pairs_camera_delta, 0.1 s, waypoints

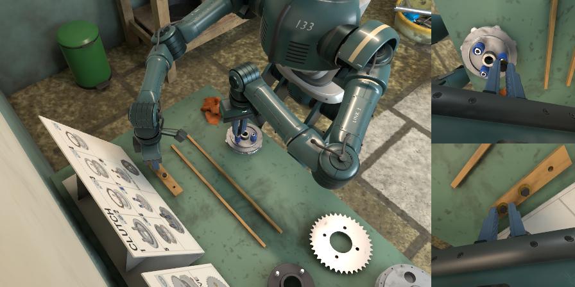R -173 53 1015, -1 58 81, 17 80 -57, 18. L 67 -40 1032, -2 59 81, -96 22 -18, 11. Base. Camera 889, 0 -58 -81

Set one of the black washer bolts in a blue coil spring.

R: position x=+0 y=+5 z=+7 rotation rx=-0.2 ry=+0.5 rz=+0.6 grip=-18 | L: position x=+0 y=+6 z=+9 rotation rx=+0.1 ry=+0.4 rz=+0.4 grip=-11 | base forward=+0 left=+0 turn_left=+0.0
